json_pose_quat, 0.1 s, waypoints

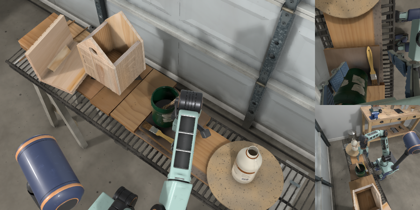R 388 -31 141, 5 9 -100, -99 -13 -6, 110. Camera -128 -347 1358, 40 33 -86, 60 -80 -3
{"arm": {"position": [0.388, -0.031, 0.141], "rotation": [0.048, -0.752, 0.657, 0.011], "gripper": 0.110}}

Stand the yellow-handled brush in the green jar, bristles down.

{"arm": {"position": [0.387, -0.001, 0.134], "rotation": [0.104, -0.722, 0.676, 0.108]}}
